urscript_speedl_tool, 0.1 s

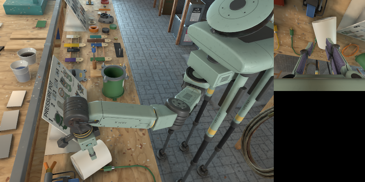R -103 688 406, 10 99 11, -47 -5 88, 40. Base. Camera 879, 7 67 73, 100 -10 0

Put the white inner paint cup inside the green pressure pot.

speedl(in_tool([0.046, 0.104, 0.175, 0.04, -0.37, -0.64]), a=5)
rq_move(95)
set_base([0.000, 0.000, 0.00])
